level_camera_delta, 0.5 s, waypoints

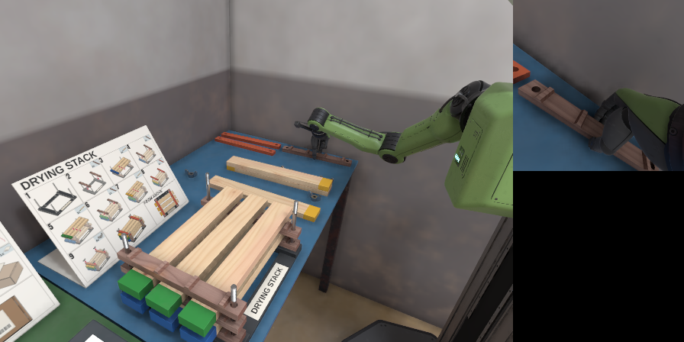R 274 594 1199, 0 100 0, 44 0 90, 26, tips 15 25 124, 23 66 126, 6 66 125, -10 40 59. Base. Camera 609, 1 50 87, 100 -3 0

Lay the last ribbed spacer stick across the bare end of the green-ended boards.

R500484500500500500485t502521494i499488497m500491497r500502497 B500500499
